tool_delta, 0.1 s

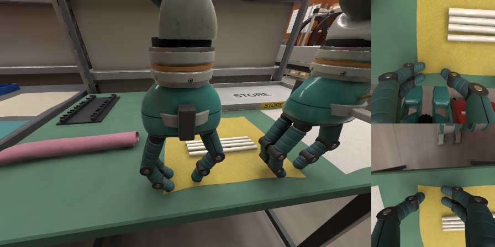R 180 180 162, 0 100 0, -99 0 -13, 28, tips 0 -24 146, 12 22 147, -12 22 147. L -4 179 136, -1 100 -1, 99 1 13, 27, tips 0 23 146, 12 -22 147, -12 -22 147. Base. Head -9 31. Camera 202, 0 52 85, 100 0 0

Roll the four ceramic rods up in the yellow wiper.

R499499504500500500501t500499500i500500500m500500500 L502499504t500500500i500500500m500500500 B500500500
